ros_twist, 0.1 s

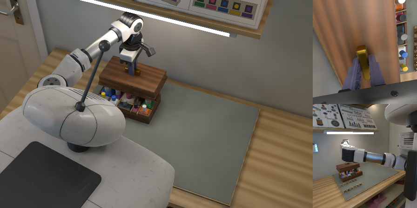R 760 256 154, 0 0 -100, -99 -15 0, 16. Base. Camera -230 -414 1303, 58 33 -75, 51 -86 1

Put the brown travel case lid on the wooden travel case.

twist: {linear: {x: -0.036, y: -0.009, z: 0.001}, angular: {x: 0.01, y: 0.04, z: 0.00}}
gripper: {position: 0.000}
cmd_vel: {linear: {x: 0.000, y: 0.000}, angular: {z: 0.00}}
